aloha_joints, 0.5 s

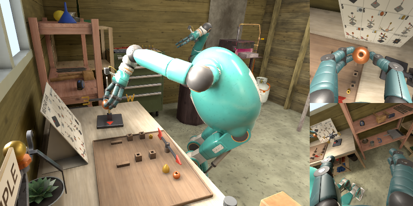R joints 57 74 72 139 -55 112 -38, 285 -294 361, 70 51 -50, 48 -85 -21, 126, tips 0 -75 146, 12 74 147, -12 74 147. L joints -35 95 77 117 -108 88 -19, 435 553 198, 38 41 -83, 73 -68 0, 33, tips 0 26 145, 12 -23 147, -12 -26 147. Torso joints 348. Base. Camera 20 1261 525, 26 -89 -37, -96 -29 2
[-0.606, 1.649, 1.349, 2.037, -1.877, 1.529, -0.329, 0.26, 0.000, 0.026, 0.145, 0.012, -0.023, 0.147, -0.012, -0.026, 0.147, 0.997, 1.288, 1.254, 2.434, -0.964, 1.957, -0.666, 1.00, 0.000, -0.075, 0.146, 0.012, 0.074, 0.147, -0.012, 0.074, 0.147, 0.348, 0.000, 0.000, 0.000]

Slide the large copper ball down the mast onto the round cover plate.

[-0.460, 1.911, 1.452, 2.019, -1.702, 1.673, -0.303, 0.14, 0.000, 0.009, 0.139, 0.012, -0.010, 0.143, -0.012, -0.013, 0.143, 0.997, 1.287, 1.255, 2.434, -0.963, 1.958, -0.666, 1.00, 0.000, -0.075, 0.146, 0.012, 0.074, 0.147, -0.012, 0.074, 0.147, 0.348, 0.000, 0.000, 0.000]
